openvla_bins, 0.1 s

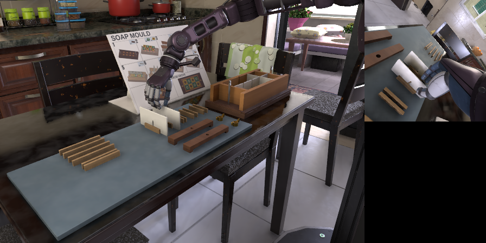R -64 -56 904, -2 90 44, -62 34 -71, 20, tips 12 23 104, 17 56 105, 3 55 105, -10 56 102, -23 58 92. Base. Camera 1166, -1 -91 -42

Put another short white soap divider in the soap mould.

128 130 129 128 128 128 34 128 128 128 128 128 128 128 128 128 128 128 128 128 128 128 128 128 128
